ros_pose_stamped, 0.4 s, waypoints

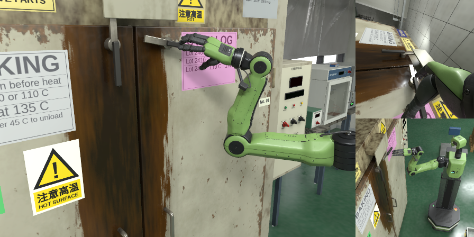R 368 -571 1637, 12 -97 -19, 76 -4 65, 96, tips 15 -12 123, 20 102 125, 4 106 125, -13 107 122. Camera 1035 167 1700, -61 -75 -27, -77 63 -1
pose: {position: {x: 0.3679, y: -0.5711, z: 1.6365}, orientation: {x: 0.685, y: 0.358, z: -0.224, w: 0.594}}
gripper: {position: 0.0960}
thumb: {thumb_x: 0.0150, thumb_y: -0.0122, thumb_z: 0.1226}
index: {index_x: 0.0205, index_y: 0.1021, index_z: 0.1254}
middle: {middle_x: 0.0041, middle_y: 0.1064, middle_z: 0.1253}
ring: {ring_x: -0.0130, ring_y: 0.1067, ring_z: 0.1218}

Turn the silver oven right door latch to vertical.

pose: {position: {x: 0.2948, y: -0.5910, z: 1.6625}, orientation: {x: 0.679, y: 0.308, z: -0.296, w: 0.597}}
thumb: {thumb_x: 0.0143, thumb_y: -0.0125, thumb_z: 0.1225}
index: {index_x: 0.0207, index_y: 0.1059, index_z: 0.1238}
middle: {middle_x: 0.0039, middle_y: 0.1063, middle_z: 0.1253}
ring: {ring_x: -0.0131, ring_y: 0.1062, ring_z: 0.1221}
